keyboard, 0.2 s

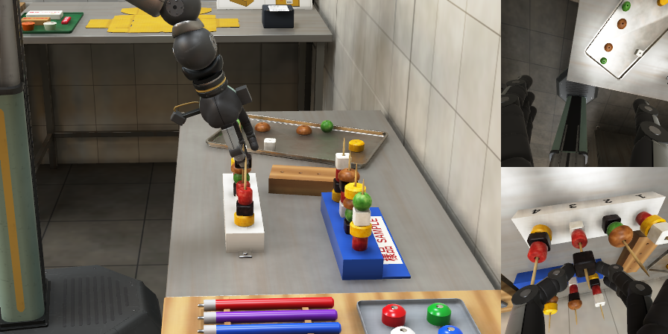R -12 566 1480, 36 92 15, -5 -14 99, 25, tips 0 -21 144, 23 103 128, 0 21 147, -23 33 147. L -41 312 2143, 0 100 0, 19 0 -98, 126, tips 0 76 145, 23 -74 147, 0 -74 147, -23 -74 147. Base. Camera 717, 0 37 93, 100 0 0

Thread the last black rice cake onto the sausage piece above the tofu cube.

R> f20 x15
